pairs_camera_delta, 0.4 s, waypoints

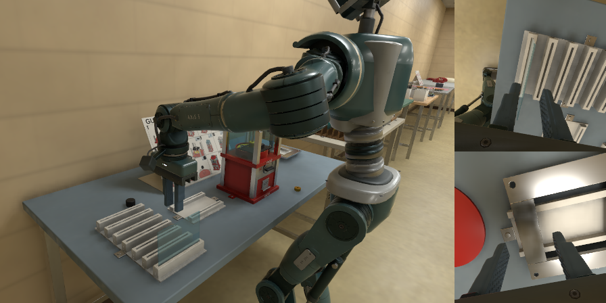R 250 -37 1560, -7 94 34, 64 -22 74, 56. L -127 123 703, -6 94 35, -76 -26 59, 26. Base. Camera 1255, 6 -94 -33

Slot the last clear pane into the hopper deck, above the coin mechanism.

R: position x=+0 y=+1 z=+0 | L: position x=-10 y=+55 z=+0 rotation rx=-0.3 ry=-0.8 rz=+0.1
